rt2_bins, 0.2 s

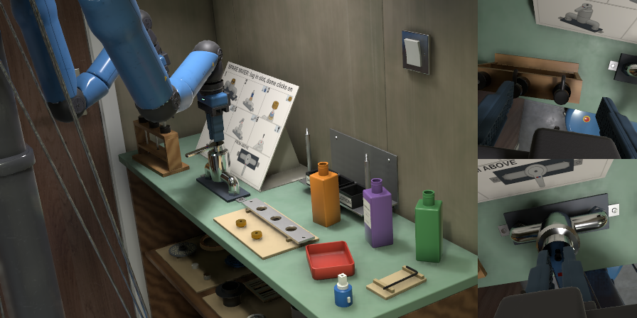R 470 98 155, 0 0 -100, -9 -100 0, 15. L 443 335 237, 24 8 -97, -7 -99 -10, 94. Base. Camera -453 -1584 801, 47 81 -35, 84 -54 -10

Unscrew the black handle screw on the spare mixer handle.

0 124 111 145 129 126 130 187 128 128 128 128 128 128 0 128 128 128
